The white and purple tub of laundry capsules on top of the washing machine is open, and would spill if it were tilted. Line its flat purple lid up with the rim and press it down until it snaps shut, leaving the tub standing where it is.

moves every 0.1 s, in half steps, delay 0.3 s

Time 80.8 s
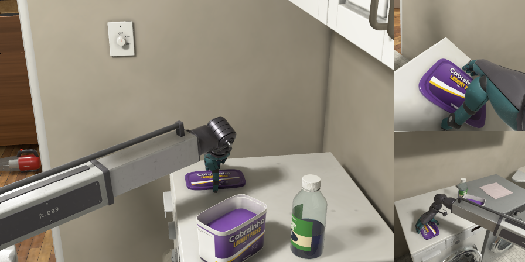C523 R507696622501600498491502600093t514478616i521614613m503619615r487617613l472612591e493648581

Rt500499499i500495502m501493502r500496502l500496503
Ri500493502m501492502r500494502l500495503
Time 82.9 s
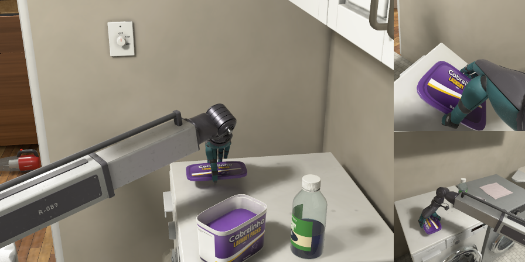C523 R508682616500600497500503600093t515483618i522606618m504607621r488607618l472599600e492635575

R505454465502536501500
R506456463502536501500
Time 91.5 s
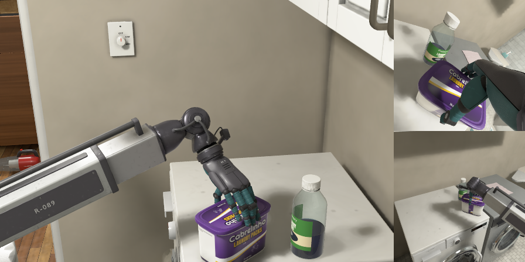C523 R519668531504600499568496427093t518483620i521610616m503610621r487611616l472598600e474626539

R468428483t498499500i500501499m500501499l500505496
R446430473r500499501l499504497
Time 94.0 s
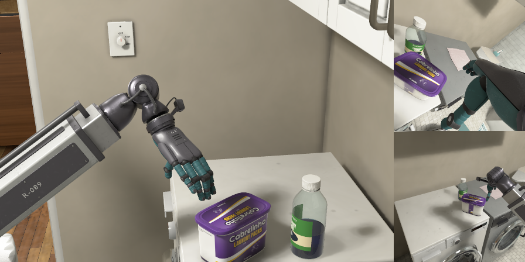C523 R492644518504600499568496427093t515477616i521616611m504618615r487618612l471613590e449607527

done
